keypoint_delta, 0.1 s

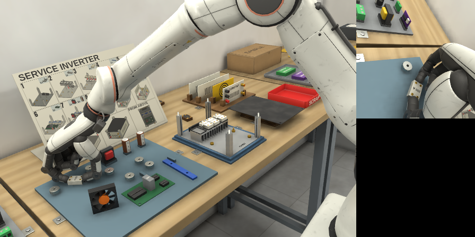R -306 511 751, 0 100 0, -100 0 4, 17, tips 24 39 154, 25 93 156, 9 61 101, -14 57 90, -30 56 81. Base. Camera 512, -3 42 91, 100 7 0

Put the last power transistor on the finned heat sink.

R516482508486500500516500501t501511497i501490497m500500496r500500496l501501497 B500500500
